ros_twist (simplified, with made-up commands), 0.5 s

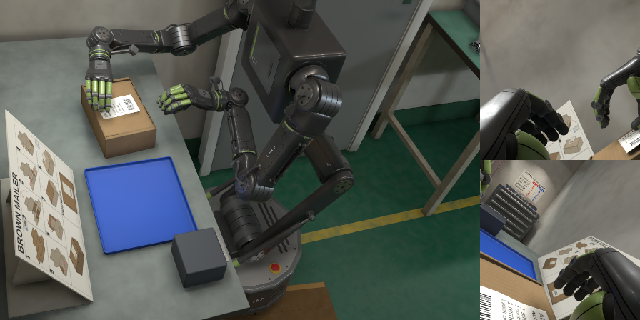R 518 -128 912, 12 62 -77, 13 76 64, 44, tips 15 19 120, 21 78 126, 4 78 125, -12 78 122, -27 81 109. L 355 -72 942, 88 4 -47, -48 1 -88, 30, tips 15 -24 124, 21 -69 125, 4 -69 125, -12 -69 121, -27 -72 110. Base. Camera 776 1087 2112, -36 -58 -73, -92 34 19

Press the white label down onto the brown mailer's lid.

right_twist: {linear: {x: -0.076, y: -0.007, z: 0.002}, angular: {x: 0.00, y: 0.00, z: 0.00}}
right_gripper: {position: 0.057}
right_thumb: {thumb_x: 0.004, thumb_y: 0.003, thumb_z: 0.001}
right_index: {index_x: 0.000, index_y: 0.000, index_z: 0.000}
right_middle: {middle_x: 0.000, middle_y: 0.000, middle_z: 0.000}
right_ring: {ring_x: 0.000, ring_y: 0.000, ring_z: 0.000}
right_little: {little_x: 0.000, little_y: 0.000, little_z: 0.000}
left_twist: {linear: {x: 0.001, y: 0.000, z: 0.000}, angular: {x: 0.00, y: 0.00, z: 0.00}}
left_gripper: {position: 0.030}
left_thumb: {thumb_x: 0.000, thumb_y: 0.000, thumb_z: 0.000}
left_index: {index_x: 0.000, index_y: 0.000, index_z: 0.000}
left_middle: {middle_x: 0.000, middle_y: 0.000, middle_z: 0.000}
left_ring: {ring_x: 0.000, ring_y: 0.000, ring_z: 0.000}
left_little: {little_x: 0.000, little_y: 0.000, little_z: 0.000}
cmd_vel: {linear: {x: 0.000, y: 0.000}, angular: {z: 0.000}}
